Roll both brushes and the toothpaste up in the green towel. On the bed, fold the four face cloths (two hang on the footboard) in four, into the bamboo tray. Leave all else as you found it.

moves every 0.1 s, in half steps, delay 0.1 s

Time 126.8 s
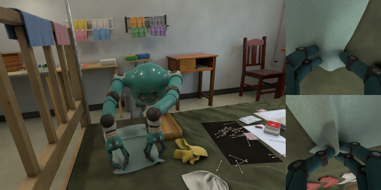C518 R465640412527587458595484527001t500494642i512515644m488509648e443584511 L509640428503600491592501539033t500519646i512466647m488472647e542579500

Lt500494500m500501500
Lt500493497i500505499m500505499
Lt500481491i500515497m500515496
Lt500472485i500524494m500524493
Lt500475486i500525494m500524492
Lt500484491i500522494m500521493
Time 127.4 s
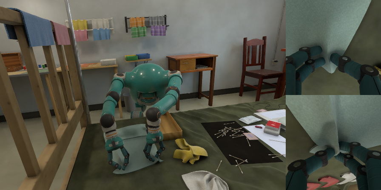C518 R465640412527587458595484527001t500494642i512516644m488509648e443584511 L508640428502600490592502538007t500500639i512474645m488480645e542579500

Ri500487495 L510508501t500487492i500520494m500521493
Lt500487492
Lt500486492i500519494m500521493
Li500520494
Lm500522492
Lt500486491
Li500521494
hold
Lt500485490
Li500521493
Lm500523492
hold
hold
Lm500523491
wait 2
R498494498498502502500 L506500501497502494500
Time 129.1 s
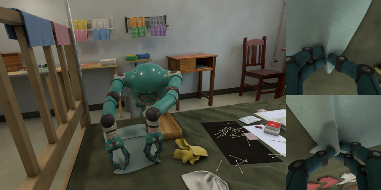C518 R466640412527587458595484527001t500495642i512516644m488509648e443584511 L508640428502600490592502538002t500498640i512477645m488481646e542579500

R503484504497504505500 L501492504491506493500
R504472512493504505500t500522487 L493478509487508492500
R503462520493504505500 L486466514483510492500t500484490
R496458527493504505500m500471485 L483460523485510496500i500520493m500522491
R491458534493504505500t500522486 L484460529490508497500
